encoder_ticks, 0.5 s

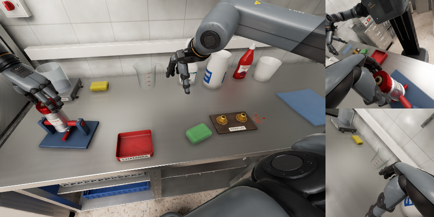R joints 38 103 -19 120 -90 68 -144, 481 -252 226, 0 0 -100, 100 5 0, 96, tips 17 -13 122, 29 106 123, 6 107 125, -18 107 121. L joints 89 55 -73 65 135 -103 -95, 591 204 186, -1 1 -100, 65 76 0, 65, tips 17 -6 124, 27 -87 125, 6 -87 125, -13 -40 66. Torso joints 636. Base. Head -24 46. Camera 123 -32 513, 64 -28 -72, -40 -92 0
2483,3224,1829,3414,1028,2819,414,96,17,-13,122,29,106,123,6,107,125,-18,107,121,3063,2678,1222,2785,3581,871,972,65,17,-6,124,27,-87,125,6,-87,125,-13,-40,66,636,0,0,2048,1778,2571

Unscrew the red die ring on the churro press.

2485,3220,1829,3414,1026,2822,415,96,17,-13,122,29,106,124,6,107,125,-18,107,121,3049,2740,1225,2862,3591,970,1097,39,17,-13,124,27,-78,125,6,-78,124,-13,-40,66,636,0,0,2048,1779,2570
